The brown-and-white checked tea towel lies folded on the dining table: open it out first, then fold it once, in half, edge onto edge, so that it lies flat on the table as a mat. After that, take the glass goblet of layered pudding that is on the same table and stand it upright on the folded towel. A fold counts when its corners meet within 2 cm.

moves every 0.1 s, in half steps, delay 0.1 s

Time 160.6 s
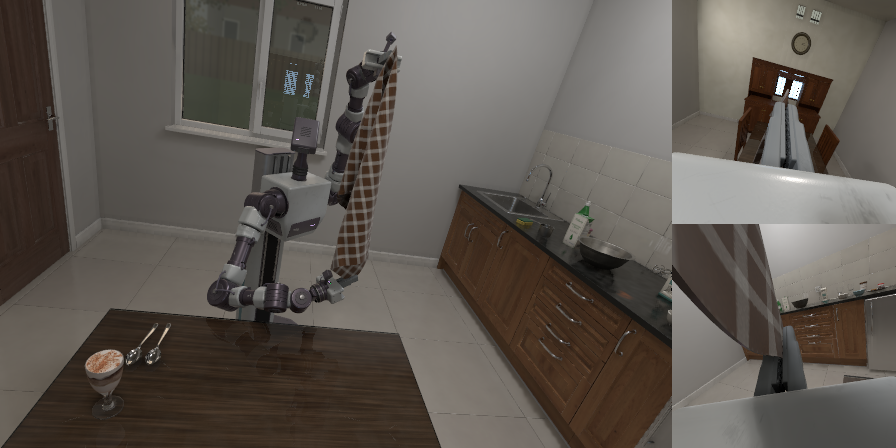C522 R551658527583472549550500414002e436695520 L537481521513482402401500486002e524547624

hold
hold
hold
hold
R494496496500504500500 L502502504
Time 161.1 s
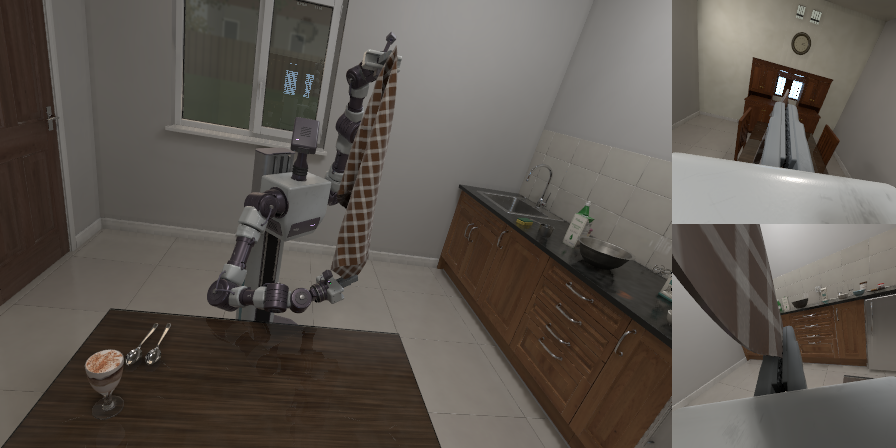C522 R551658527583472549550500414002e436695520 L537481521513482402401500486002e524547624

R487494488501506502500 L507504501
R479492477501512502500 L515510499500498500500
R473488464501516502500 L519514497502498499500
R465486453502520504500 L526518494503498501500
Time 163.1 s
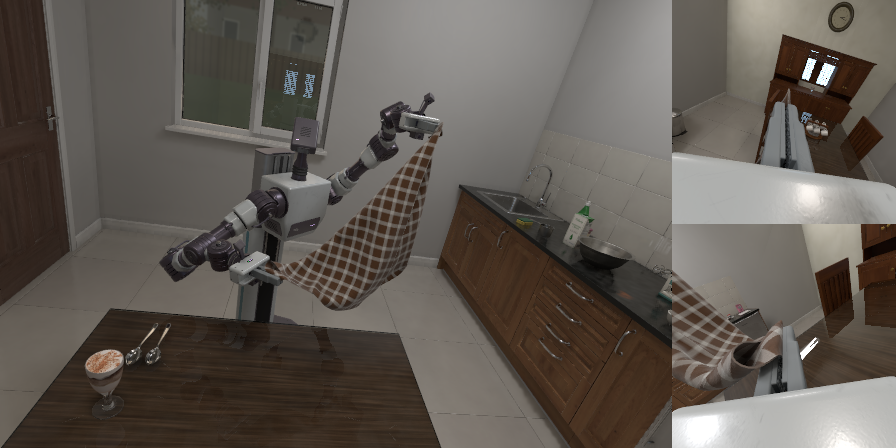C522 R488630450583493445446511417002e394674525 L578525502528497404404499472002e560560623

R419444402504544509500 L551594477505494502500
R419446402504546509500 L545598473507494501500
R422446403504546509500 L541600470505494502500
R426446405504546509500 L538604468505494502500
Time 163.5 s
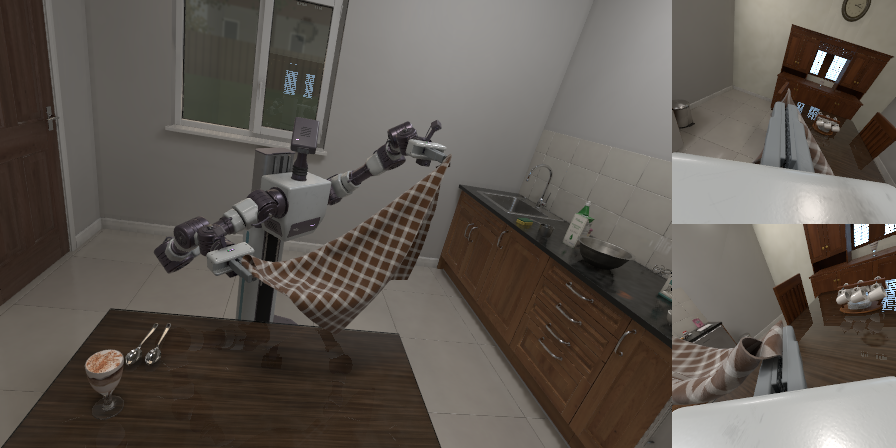C522 R472620431564499423424510436002e392662519 L588545496532502405405499468002e570567622

R429448408504548509500 L536608464505494502500
R432448409505550511500 L532612462505494502500
R434450412507548510500 L527612460505494502500
R439452419506546508500 L523608462505494502500
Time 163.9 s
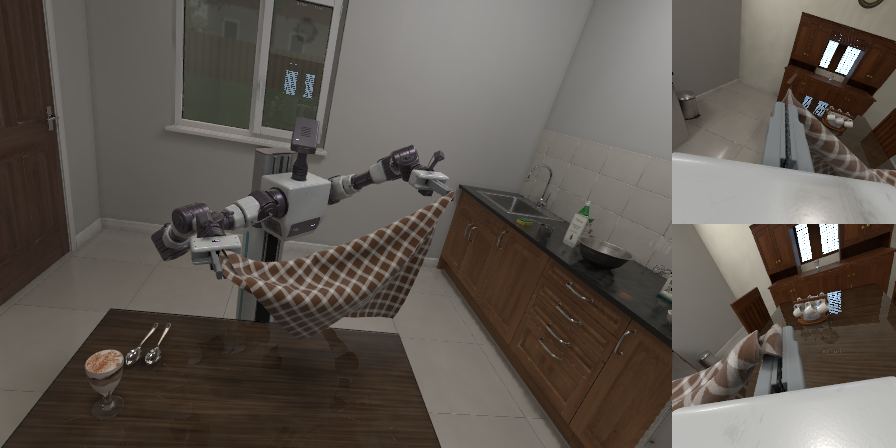C522 R458610412537506407407507463002e393646512 L595567488536506407407499464002e576577616

R443456426504544509500 L520600463505494502500
R451460437504538507500 L516586470505494502500
R458466447504532507500 L516574474504494500500
R463472458503528505500 L512560479503496501500
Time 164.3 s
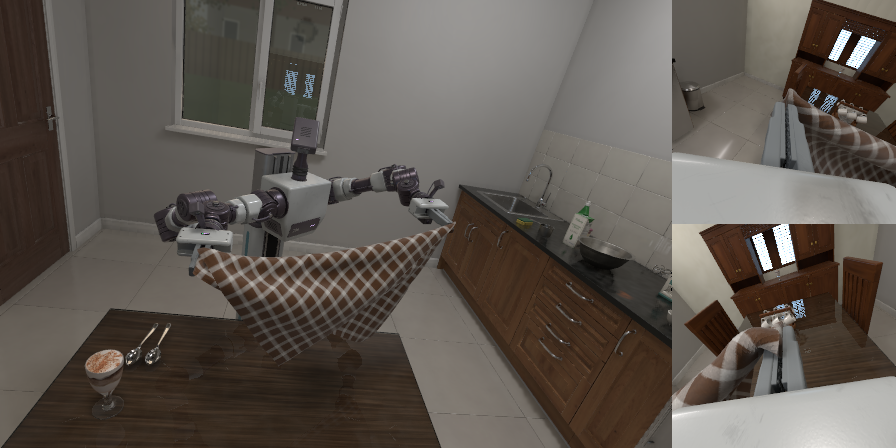C522 R447602398511510401401503489002e397627506 L599587480539510409408500460002e578587609

R470476468503522505500 L509550482
R479484479502516504500 L506534490503498501500
R485486487501512502500 L504524496502498499500
R491492496
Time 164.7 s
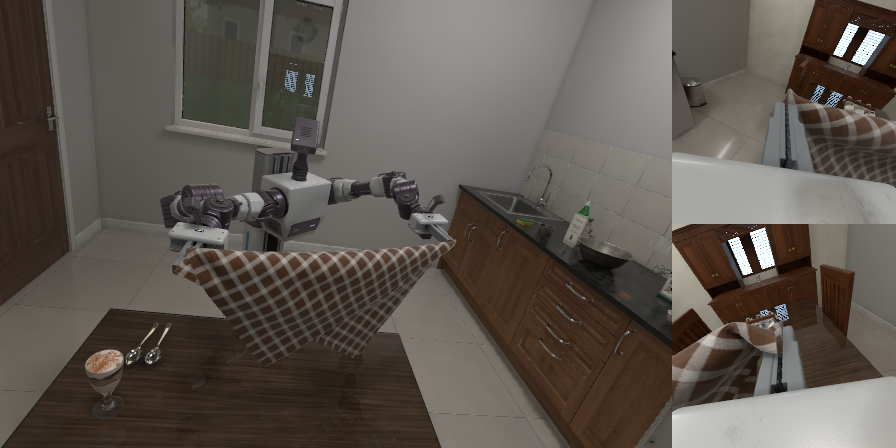C522 R442598391497512401400500503002e401615505 L600596475541512409409500459002e578592605

hold
hold
L500498504
hold
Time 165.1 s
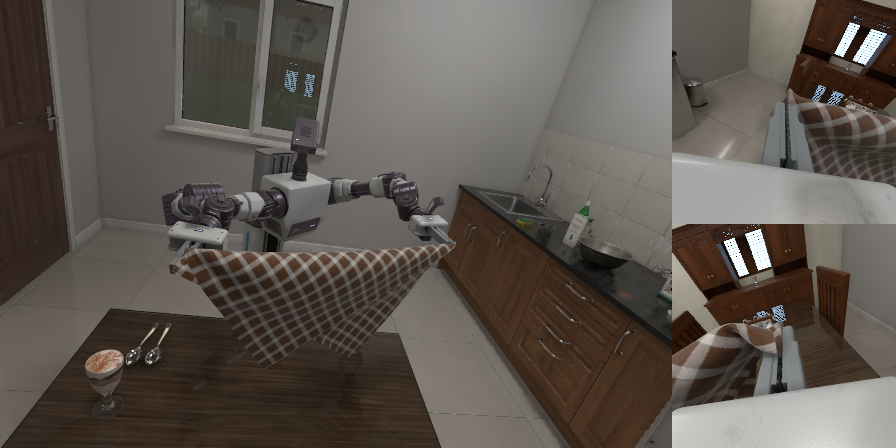C522 R441597391495512401400500505002e402613504 L601597475541512410409500459002e578593604

hold
hold
R497496504 L499496503
hold
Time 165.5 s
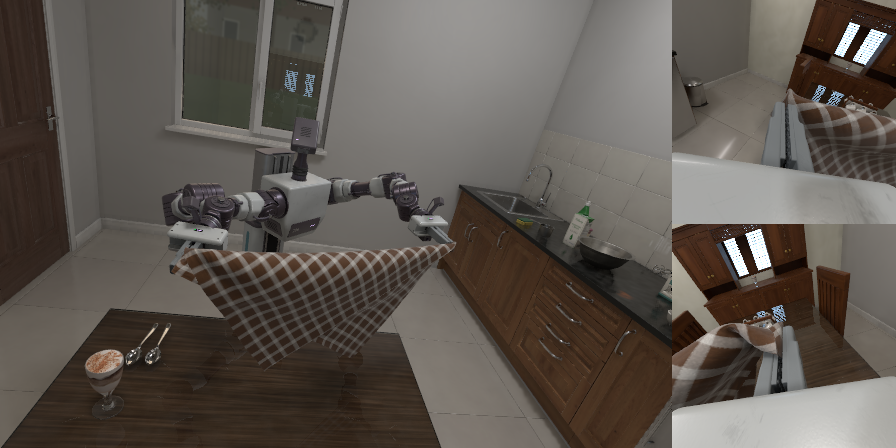C522 R441597391496512401400500505002e402613504 L601597475541512410409500459002e578593604

hold
hold
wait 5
R500508504 L501506506
R498520505503502501500 L501516506501500502500
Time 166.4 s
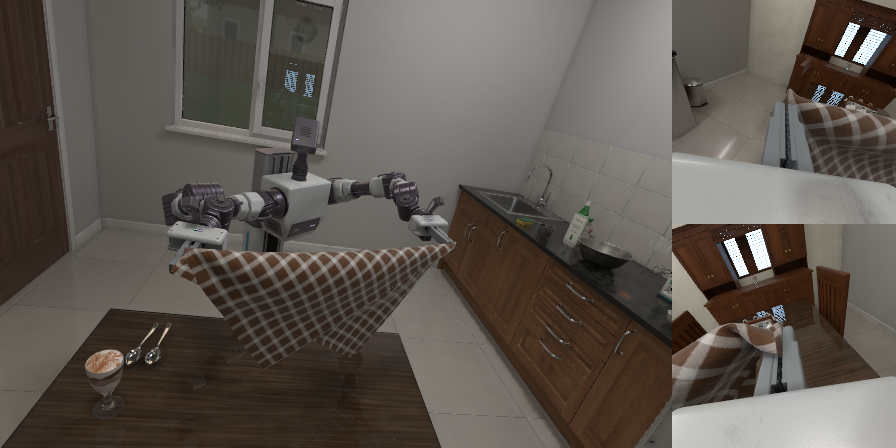C522 R441597390496512401400500505002e402613504 L601597475541512410409500459002e577593604

R498540505504502500500 L499530507
R497554508507500501500 L497542508504500503500
R496576513510500502500 L496560513505498502500
R494590519513498500500 L494572519508498503500
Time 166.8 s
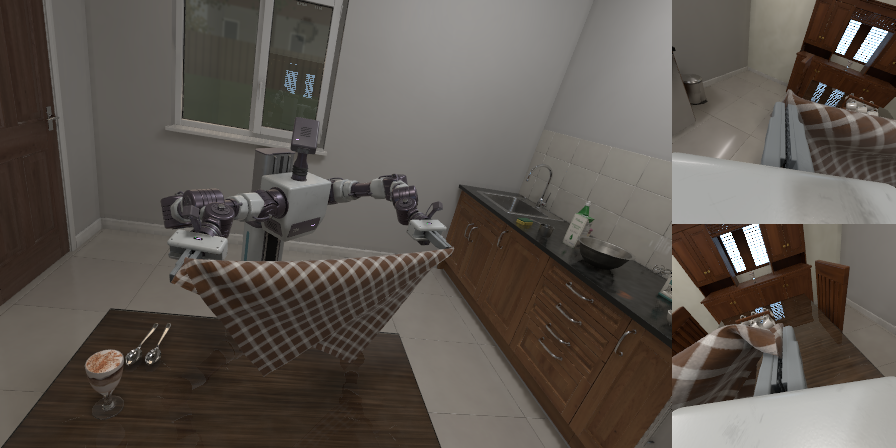C522 R441605391495515401400500505002e401616504 L601603476541513410409500459002e579595604

R493604526518496500500 L490584525509500504500e518526509
R490612534522494500500 L487590533509502504500e522526513
R489616546525490501500 L482594540512504505500
R488610553526484503500e474566520 L479590547513506504500
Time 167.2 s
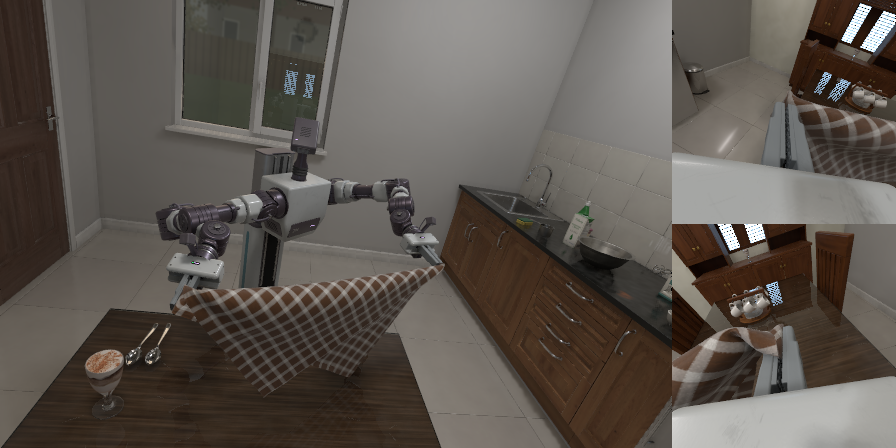C522 R440625395498527404400499502002e397627506 L599619480540519411409500459002e584600607

R487606560527474504500e471568528 L473584554514512506500
R487602567528468506500e475570530 L469582558516516505500
R487596572526462507500e479574533 L466576562516520505500
R488594575527456509500 L464574563516526505500
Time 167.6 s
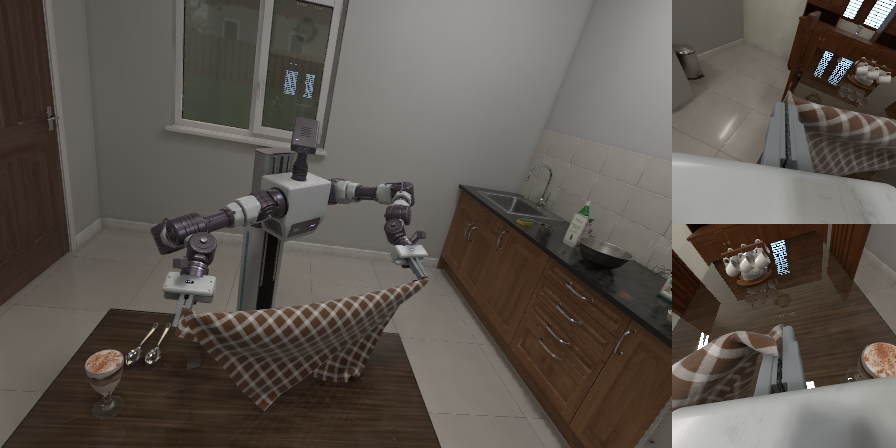C522 R438647406511543411401498486002e392643512 L594637490533529410406501465002e590604614

R489594577525450510500 L462572564516530505500
R490590579523450511500e472522534 L461568564515532504500
R489590581521448512500e461498538 L460566563517536503500
R488588582521448514500e458480537 L460564563516540501500
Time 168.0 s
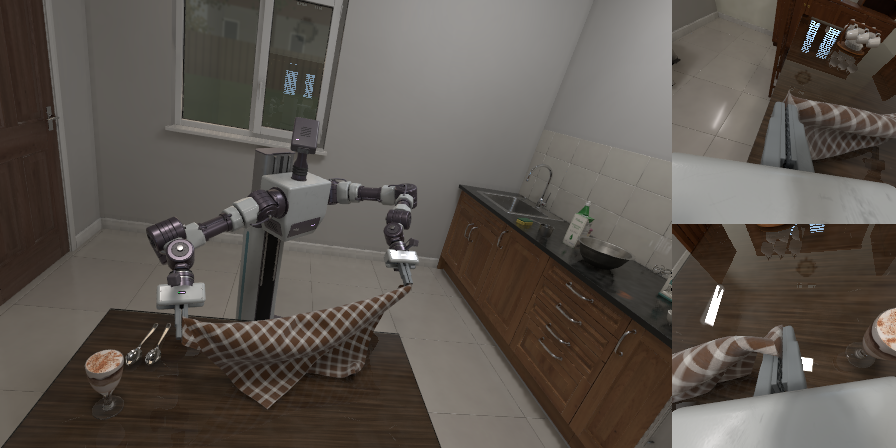C522 R436666421534559427410497456002e388654519 L587652502516540410401501483002e597609626

R488590582521448514500e465472529 L460564563516542501500
R487592581519448515500e474472520 L460564563515544499500
R487588576517452516500 L462560557515544499500
R487578569513458516500 L465552551513540500500
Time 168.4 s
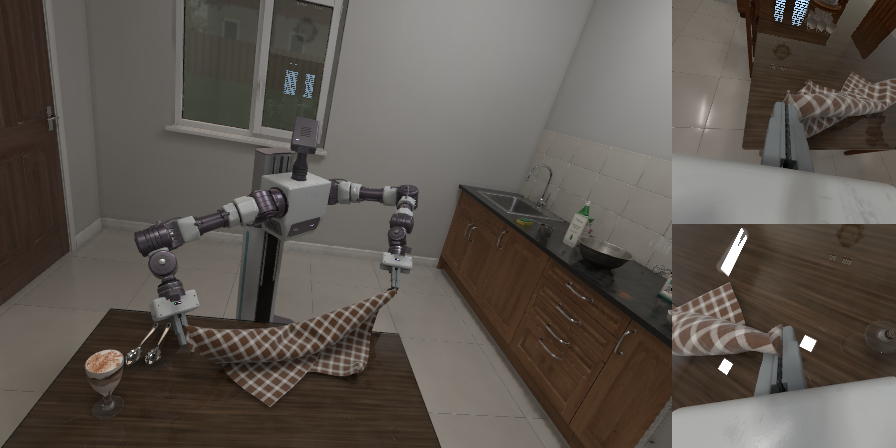C522 R434685437550572451432498427002e381650526 L580665514491550414401501511002e602613636

R488564557511464513500 L472542543511534499500
R490550547507472510500 L478534536508528498500
R493536535506480508500 L485524528506522499500
R495524525505486506500 L489516519504514500500
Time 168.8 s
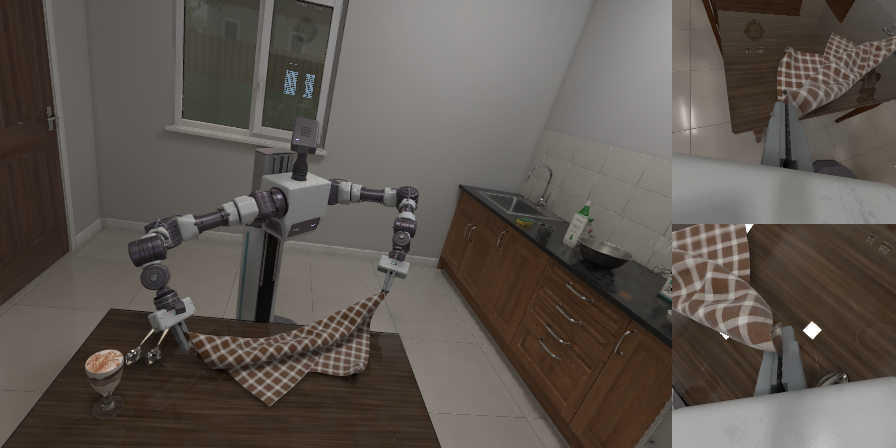C522 R432699449553579470452499412002e380649527 L574674523472556422406501535002e603616639

R497510513 L495506512
hold
L499498503500502500500
hold
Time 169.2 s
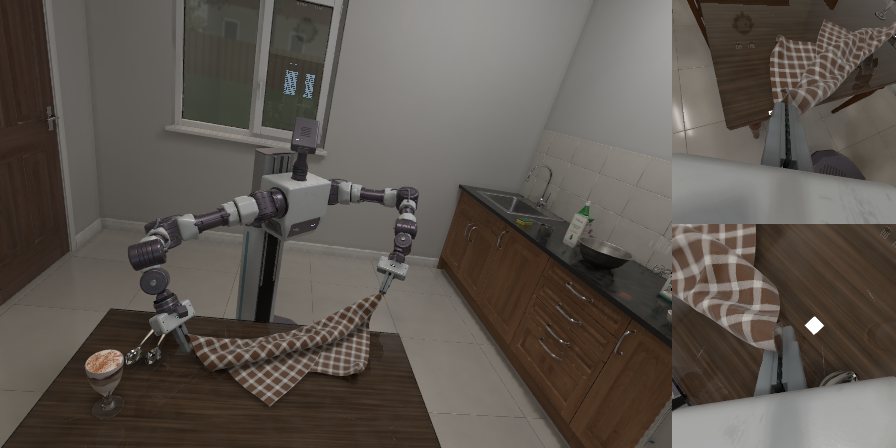C522 R432702451553581476458500409002e380648526 L573677525467558425408500540002e603616640

R501498502
hold
R501498502500498500500
R499496503498498501514
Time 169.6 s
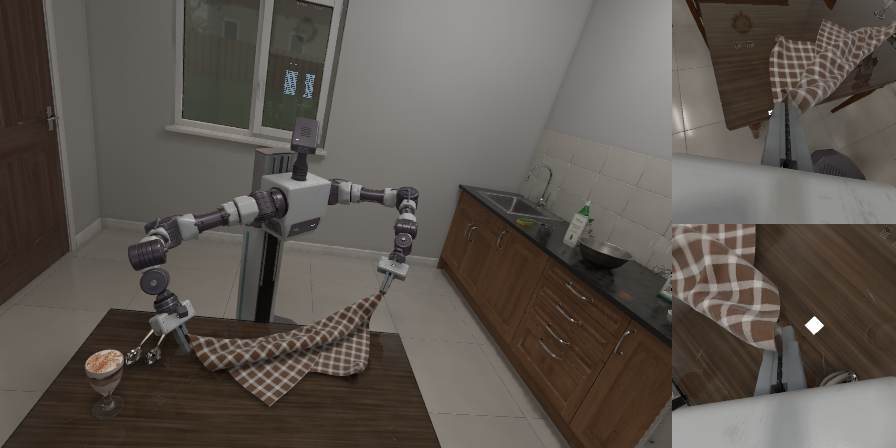C522 R432702451553581475458500409002e380648526 L573677525466558426409500541002e603616639

L501500497
R500498504500500500528 L503502492
L504504480
R501498502499500498527 L506506472
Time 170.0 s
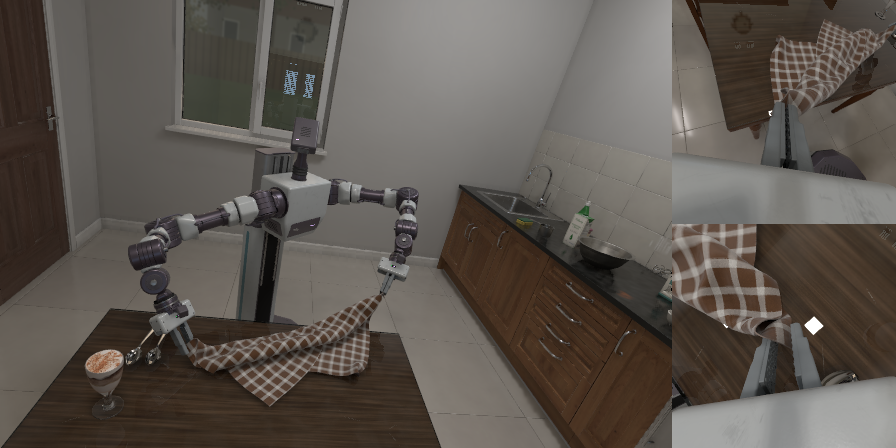C522 R432702452553581476458500409023e380648526 L573677524466558426409500541002e603616638

R498494501 L510508462
R497488504495498498511 L512510456
R499472503486492498500 L511510454
R504460503473486496500 L509512455
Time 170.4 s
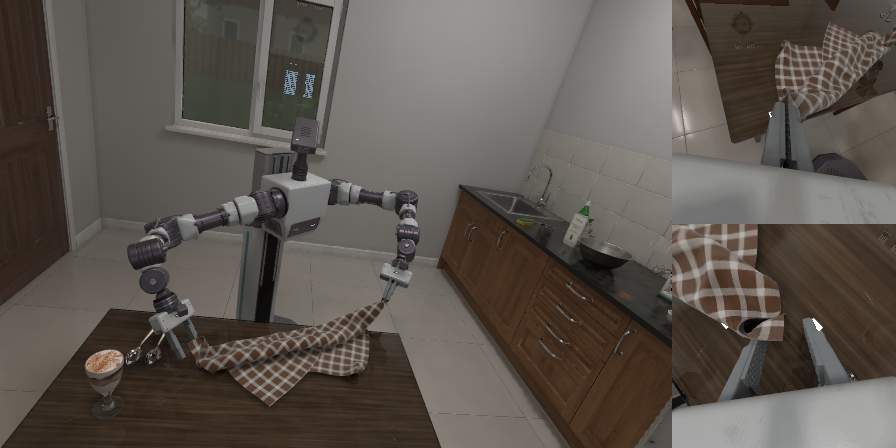C522 R432701452554580474459498409048e379649527 L575679515466558426409500541002e601618631

R519450497458476496500 L511510454
R539448494445470496500 L511510454
R564454486435464499500 L511510459
R581464479431462501500 L510508466
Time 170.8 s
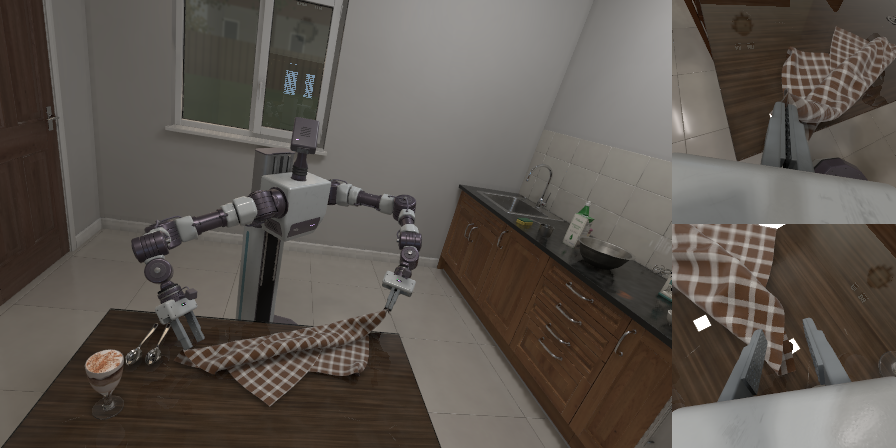C522 R437692450560570461475470408048e377654533 L577682506466558426409500541002e598621622

R596474472433464504500 L508506476
R604482466438468506500e521522483 L504502485
R611492458446472509500 L502500495
R613500453450476512500 L500498500
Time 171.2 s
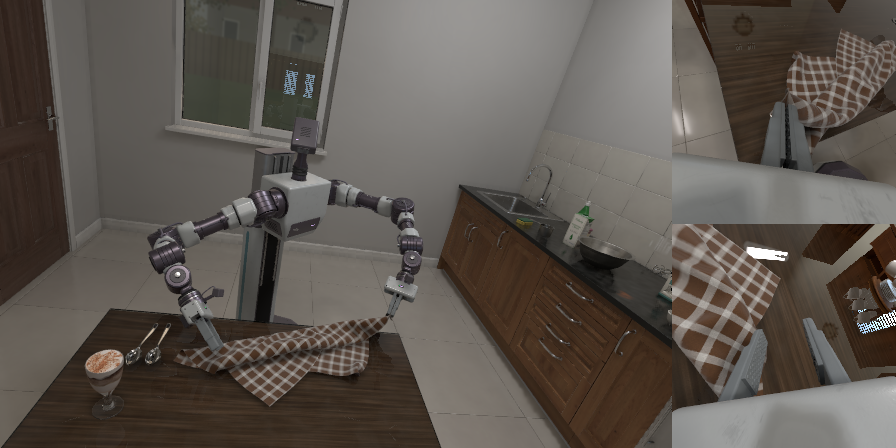C522 R456688443568553449498432427048e379661534 L578683501466558426409500541002e595623616

R613504448453480513500
R609508450455480513500
R595506457459474516500
R577506470460466522500
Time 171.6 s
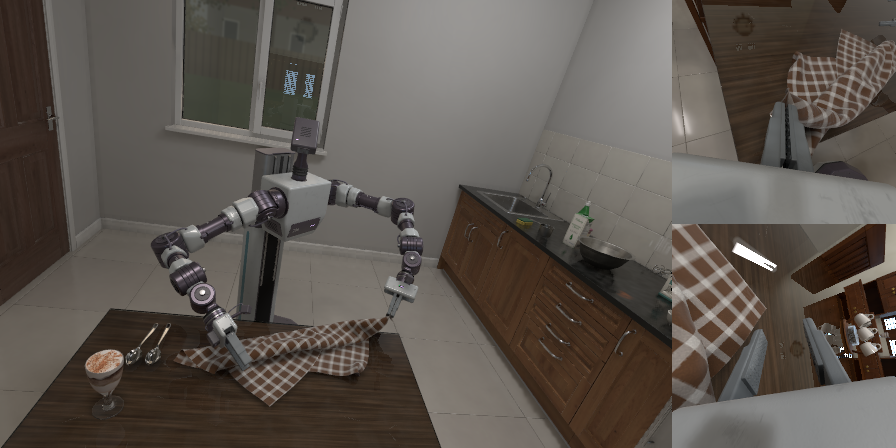C522 R478689432572543445516413452048e387660523 L578683501467558426409500541002e595623616

R551504486462456530500
R530506496463450538500
R512502501469454536500
R501502506477462530500
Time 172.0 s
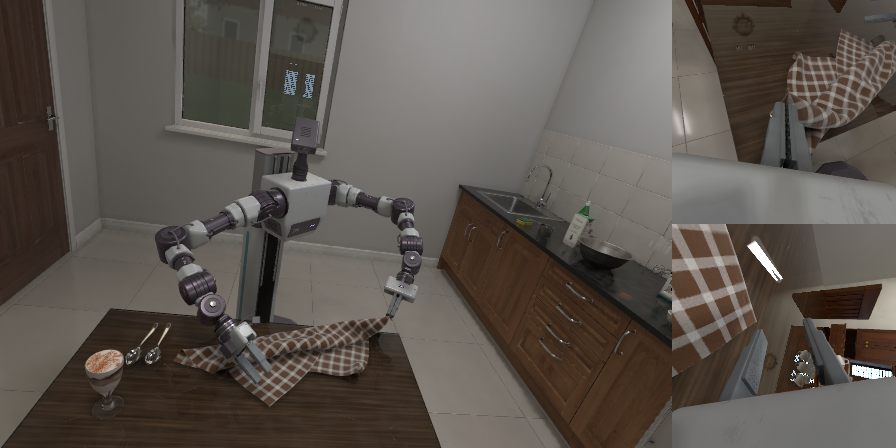C522 R488691429577548457546412485048e394648511 L578683501467558426409500541002e595623616

R496502506481468525500
R495500507481470525500
R497502508482466527500
R499506512481464530500
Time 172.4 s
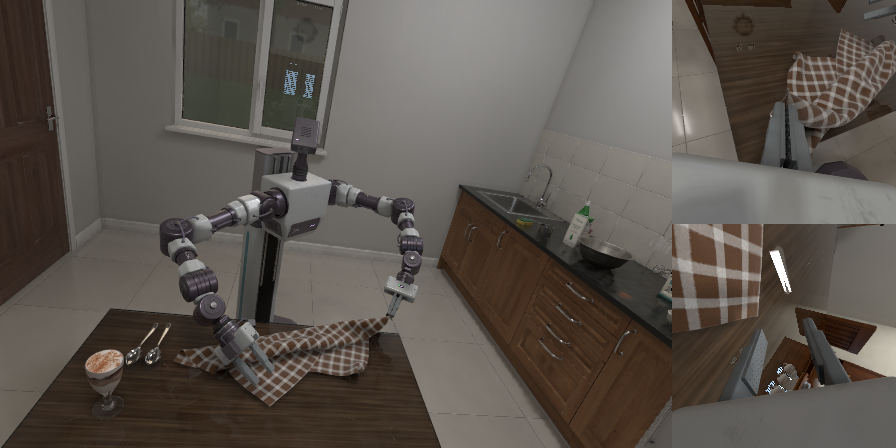C522 R488692429576556468562422509048e399638505 L578683501467558426409500541002e595623616

R504502512479460530500
R501504511475456535500
R501502511473452536500
R500502509469446540500 L499498503
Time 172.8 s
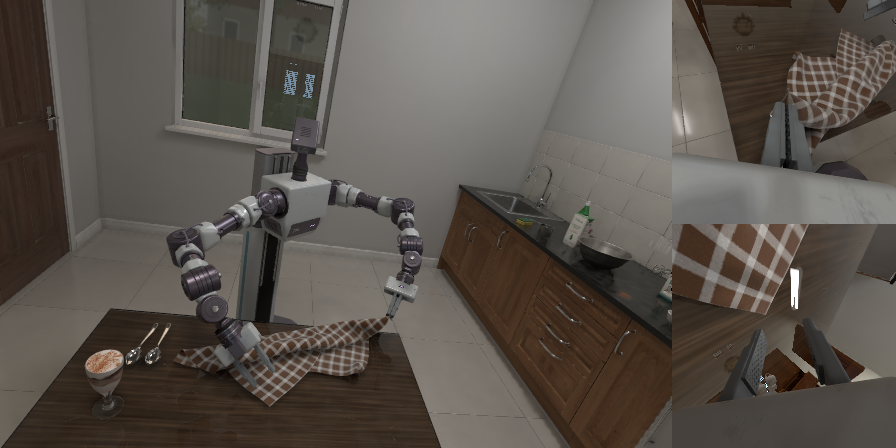C522 R488693430569569479571440537048e408642500 L578683501467558426409500541002e595623616

R500502509467440546500
R501504506467438546500e589456467
R503504505469434545500e589442473
R503504505471432541500e591438477
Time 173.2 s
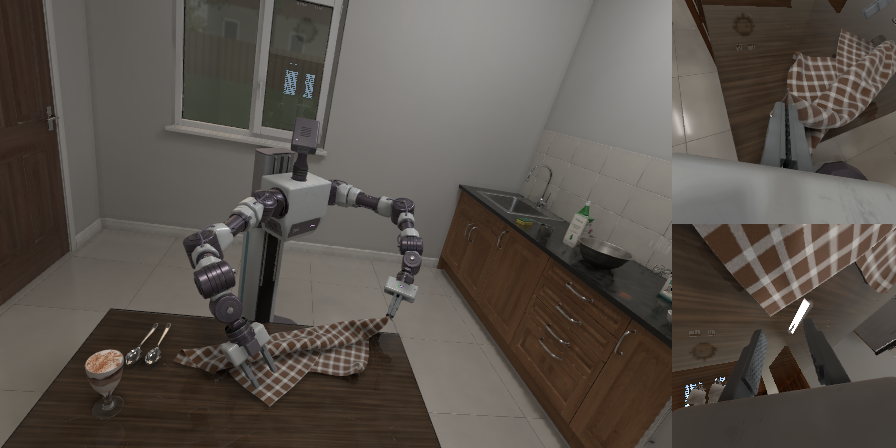C522 R488695431552584488560473575048e424638493 L578683500467558426409500541002e595623616

R506506508477428538500e609438481
R508508507481428534500e623442490
R508506507487436529500e632450501
R505504506491448522500e617468506
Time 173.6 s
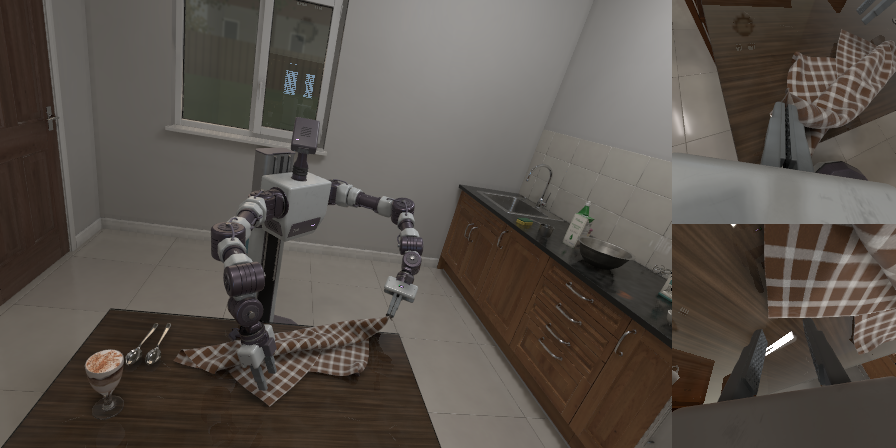C522 R490697431534594497521496598048e442626489 L578683501467558426409500541002e595623616

R504500504493462517500e591480508
R498502505495476512500
R496500506498488505500
hold
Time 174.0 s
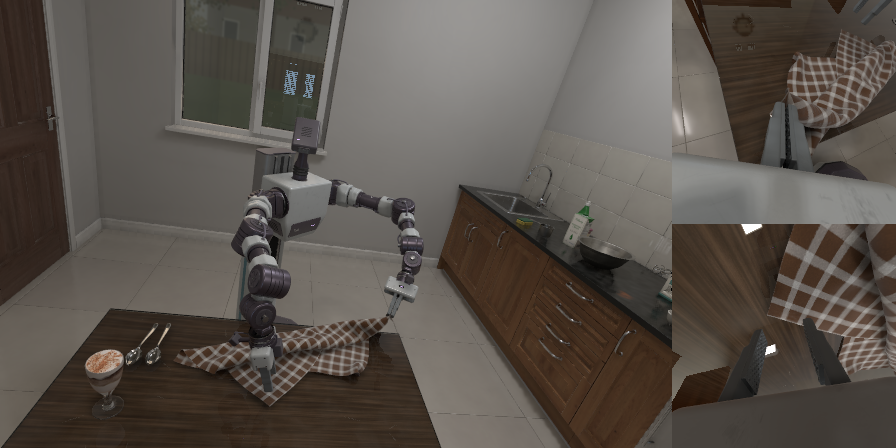C522 R491697431524597500497500600048e459620490 L578683501466558426409500541002e595623616

hold
hold
hold
hold
R498498510
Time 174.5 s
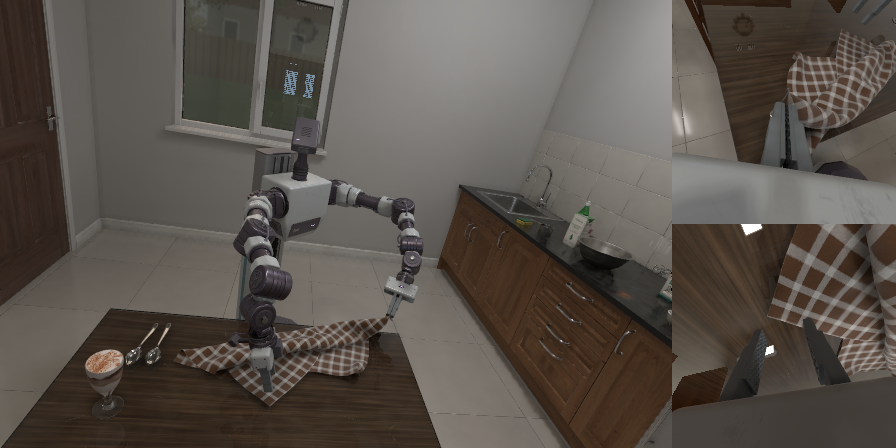C522 R491697431524597501496500600048e461620490 L578683501466558426409500541002e595623616

R499498512
hold
hold
hold
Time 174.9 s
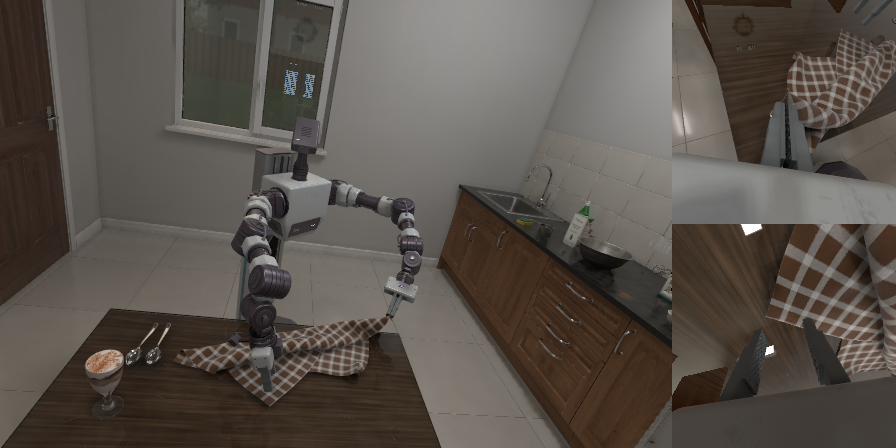C522 R491697432524597501496500600048e459620490 L578683501467558426409500541002e595623616

hold
R499502507
R500508509e492504497
R500518509e487506497
R503524510498502501500
R504530509
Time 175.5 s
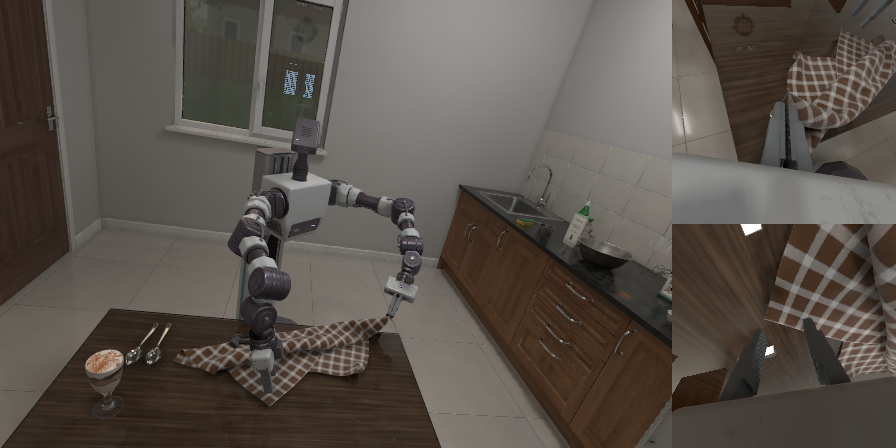C522 R491700432524597501496500600048e457620490 L578683501466558426409500541002e595623616

R507536510
R504534509
R502530508
R502518508
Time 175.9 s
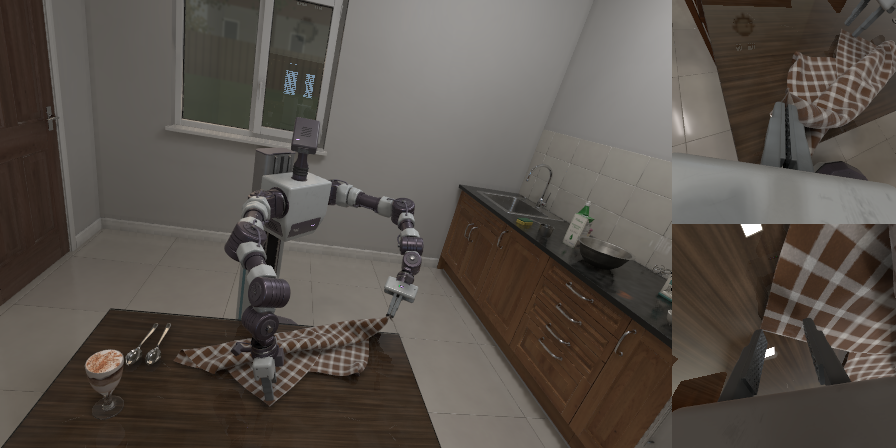C522 R493707433523597500497500600048e454624489 L578683500466558426409500541002e595623616

R502512508
hold
R500500504
hold
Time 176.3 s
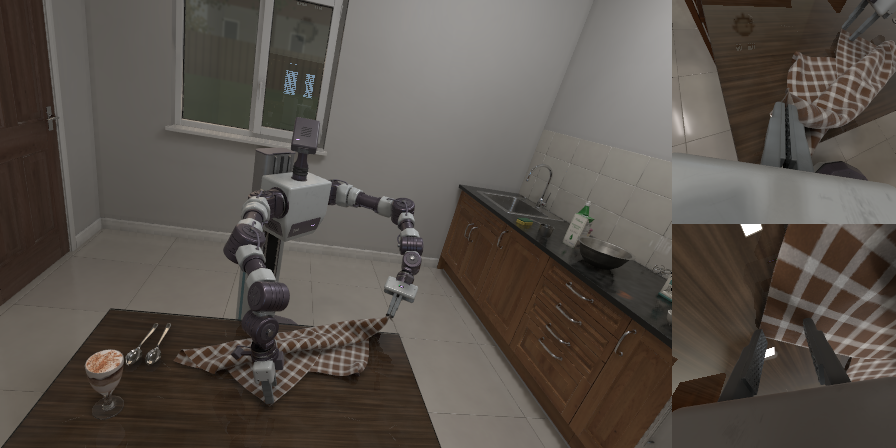C522 R493710433523597500497500600048e454626489 L578683501466558426409500541002e595623616

hold
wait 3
R499496503
hold
hold
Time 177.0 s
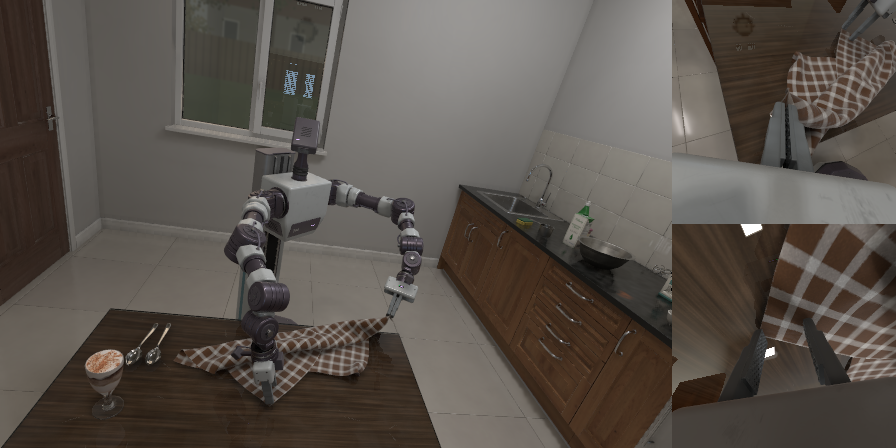C522 R493710433523597500497501600048e454626489 L578683501467558426409500541002e595623616

hold
R498498505
R498500505
R500502504
R501504506
R501504506
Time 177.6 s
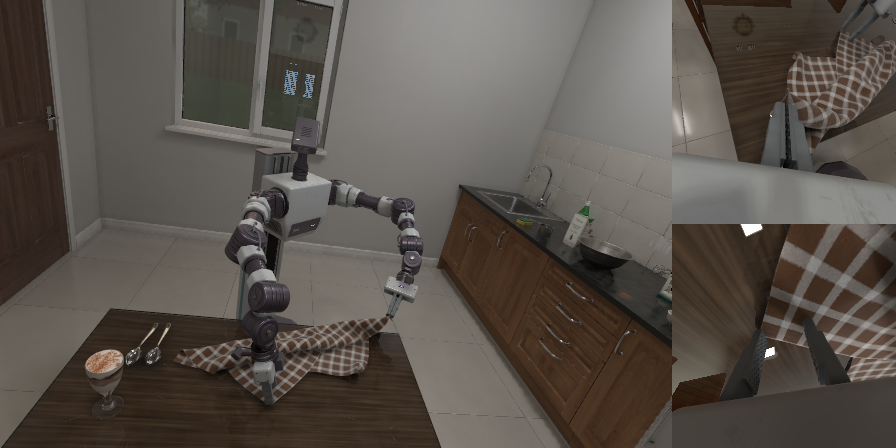C522 R493710433523597500497500600048e455626489 L578683501467558426409500541002e595623616

R501504506
R500506504500500500494
hold
R500506504500500500490
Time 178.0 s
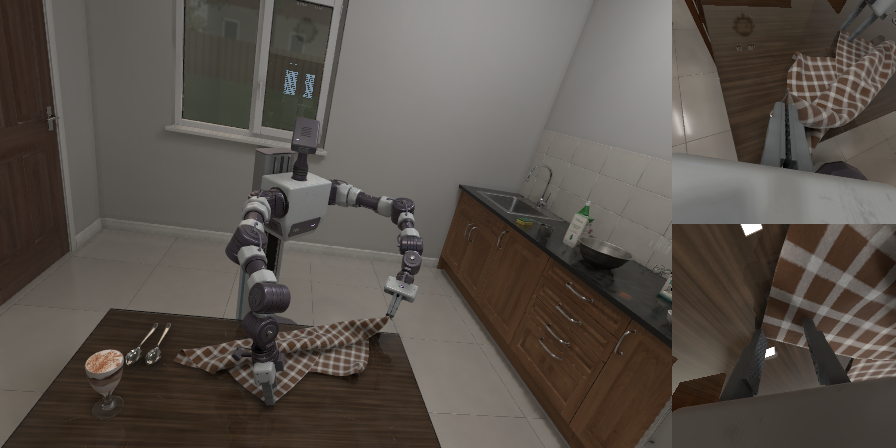C522 R493711433523597500497500600047e456627489 L578683501467558426409500541002e595623616

R500506504500500500493
R498506505500500500490
hold
R500504504500500500490
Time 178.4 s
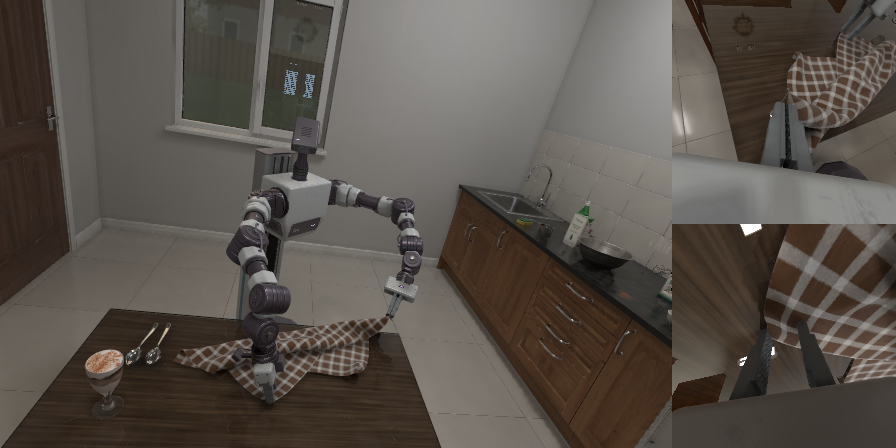C522 R493711433523597500497500600030e456627489 L578683501466558426409500541002e595623616

R500504504
R501504506500500500492
R501506506
R500506504500500500492
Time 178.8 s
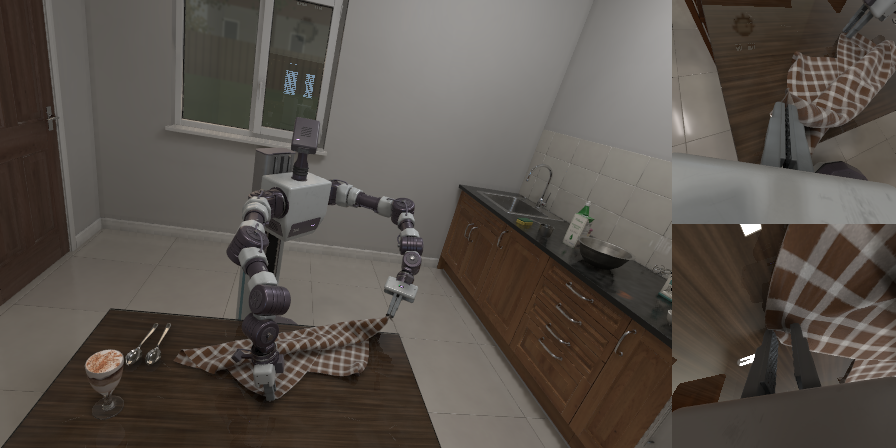C522 R493712433523597501497500600015e456627489 L578683501466558426409500541002e595623616

R500504504500500500493
R500504504500500500495
hold
R499502507
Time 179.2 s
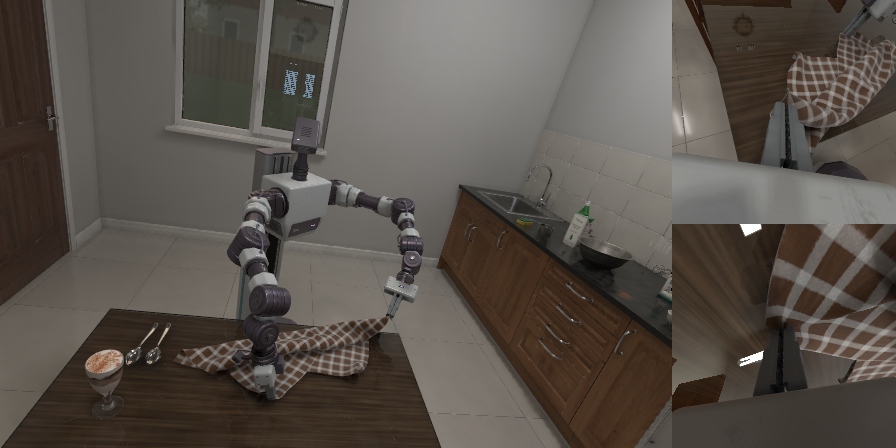C522 R494713432523597500497500600003e457628489 L578683501467558426409500541002e595623616

hold
hold
R500504504
hold
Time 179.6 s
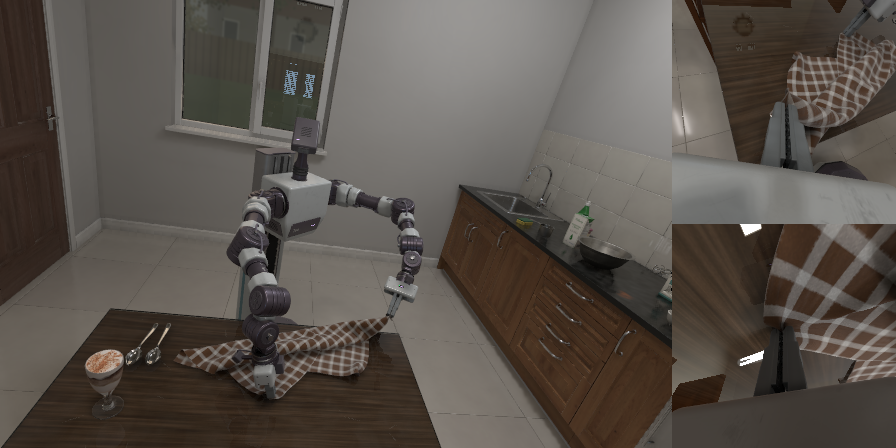C522 R494713433524597500497500600002e456628489 L578683501467558426409500541002e595623616

hold
hold
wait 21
R501506506
hold
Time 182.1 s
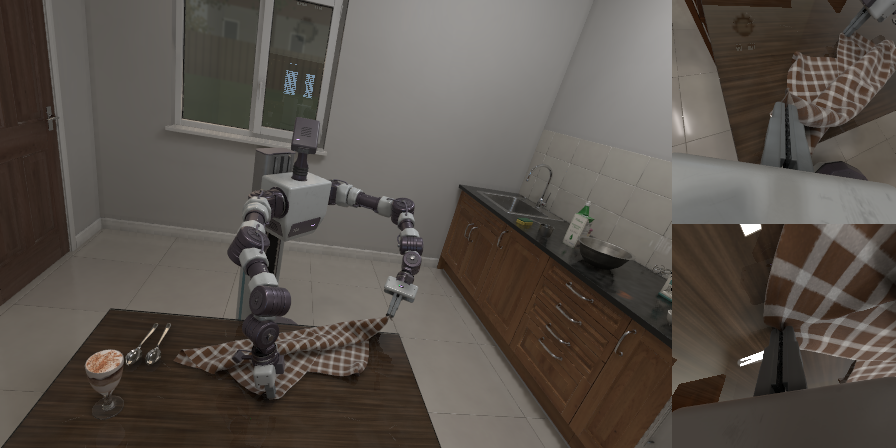C522 R494713433523597500498500600002e457628489 L578683501467558426409500541002e595623616

R498504505
R498504505
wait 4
R498506505
hold
hold
R498504505
